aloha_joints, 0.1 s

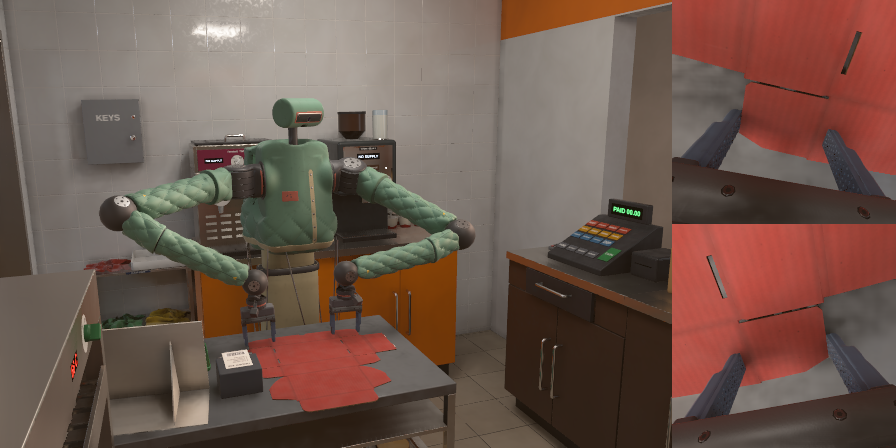R joints 86 57 -124 127 64 -60 79, 528 -256 14, -1 4 -100, -4 -100 -4, 82. L joints 63 38 -96 121 60 -81 84, 540 51 14, 0 -3 -100, -3 -100 3, 82. Torso joints 844. Base. Camera 2336 -551 775, -93 30 -19, 31 95 -2
[1.106, 0.665, -1.675, 2.117, 1.047, -1.408, 1.472, 0.75, 1.505, 0.994, -2.164, 2.208, 1.125, -1.050, 1.379, 0.75, 0.844, 0.000, 0.000, 0.000]

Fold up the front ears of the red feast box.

[1.119, 0.652, -1.671, 2.125, 1.058, -1.427, 1.489, 0.73, 1.518, 0.985, -2.158, 2.224, 1.129, -1.078, 1.391, 0.73, 0.845, 0.000, 0.000, 0.000]
